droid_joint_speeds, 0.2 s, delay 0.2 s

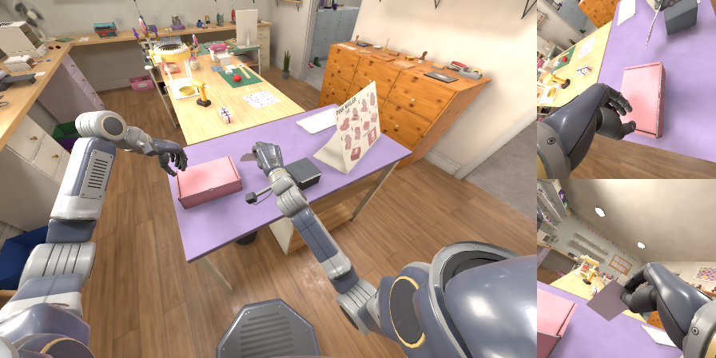R joints 26 13 -50 104 -28 -22 40, 590 -49 1006, 80 24 -55, 55 6 83, 0, tips 16 46 122, 20 55 125, 7 54 125, -12 46 119, -27 52 109. L joints 38 63 -46 77 60 -90 -20, 581 225 982, -8 6 -100, -76 64 9, 18, tips 15 -30 124, 21 -63 126, 4 -64 125, -12 -64 122, -28 -66 109. Torso joints 569. Base. Head -10 49. Camera 110 -12 1427, 64 -11 -76, -17 -99 0

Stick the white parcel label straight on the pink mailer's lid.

[-0.90, 0.57, 0.14, -0.59, -0.53, -0.66, 0.80, 1.00, 0.000, 0.000, 0.000, 0.000, 0.000, 0.000, 0.000, 0.000, 0.000, 0.000, 0.000, 0.000, 0.000, 0.000, 0.000, -0.20, 0.19, 0.00, -0.41, -0.04, 0.03, -0.02, 0.87, -0.005, -0.001, -0.002, 0.000, 0.004, -0.003, 0.000, 0.000, 0.000, 0.000, 0.000, 0.000, 0.000, 0.000, 0.000, 0.000, 0.000, 0.000, 0.00, 0.00, 0.00]
